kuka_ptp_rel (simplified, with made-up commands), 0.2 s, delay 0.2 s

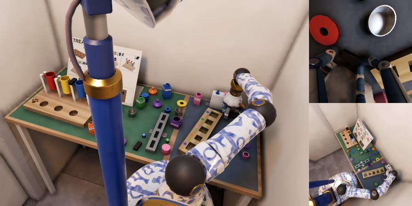R joints -138 -78 -113 61 -68 76 -90, 651 -147 16, 2 0 -100, -25 97 0, 47, tips 0 -68 146, 12 7 146, -11 6 146. Torso joints 531. Base. Camera -306 4 838, 73 19 -66, 30 -95 5

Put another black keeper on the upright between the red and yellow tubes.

GRIP(36.4)
SET_thumb({thumb_x 0.0, thumb_y 6.7, thumb_z 1.0})
SET_index({index_x -1.1, index_y -1.0, index_z 0.0})
SET_middle({middle_x 1.6, middle_y -0.5, middle_z 0.0})
